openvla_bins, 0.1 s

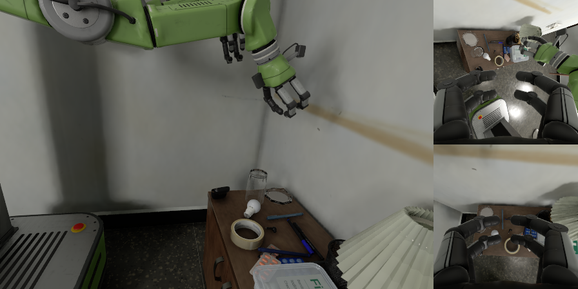R 192 -85 551, 50 75 44, 28 34 -90, 15, tips 18 -16 131, 18 15 130, -18 15 130, -18 -15 130. L 67 -292 701, 24 94 -26, 1 -27 -96, 29, tips 18 23 131, 18 -22 131, -18 -22 131, -18 22 131. Camera 445, 8 -94 -32

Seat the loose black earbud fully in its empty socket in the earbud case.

128 130 129 128 128 128 30 128 128 128 128 128 128 128 128 128 128 128 128 128 130 129 128 128 128 58 128 128 128 128 128 128 128 128 128 128 128 128
